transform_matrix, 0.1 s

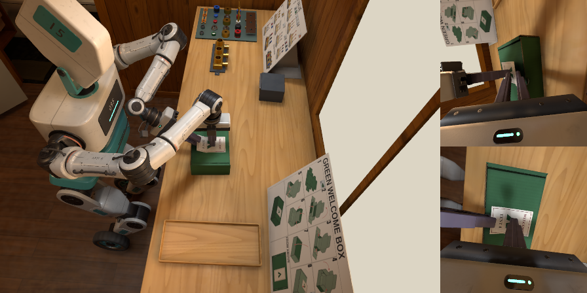R 513 -12 86, 2 11 -99, 99 13 3, 0. L 450 -17 97, 83 -4 -56, -56 -7 -82, 14. Base. Camera 595 -702 1029, -4 58 -81, 99 11 2
right matrix: -0.129 0.992 0.016 0.513 0.986 0.126 0.111 -0.012 0.108 0.030 -0.994 0.086; gripper: 0.000
left matrix: 0.004 -0.563 0.827 0.450 -0.997 -0.070 -0.043 -0.017 0.082 -0.824 -0.561 0.097; gripper: 0.014
base: 0.000 0.000 0.000

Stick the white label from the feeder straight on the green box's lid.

right matrix: -0.128 0.992 0.004 0.512 0.986 0.127 0.107 -0.013 0.106 0.017 -0.994 0.078
left matrix: 0.013 -0.645 0.764 0.434 -0.995 -0.083 -0.053 -0.005 0.098 -0.760 -0.643 0.102; gripper: 0.018
